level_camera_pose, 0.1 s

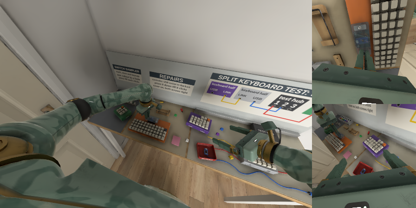R 301 424 213, -42 58 70, 86 0 51, 110. L -58 547 403, 0 100 0, -66 -1 -75, 5. Base. Head 21 47. Camera 597, 0 73 68, 100 0 0
R575606303458558570586500551110 L486637351500600500434499425005 B500500500 E500500

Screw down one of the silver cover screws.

L486637351500600500407500463000
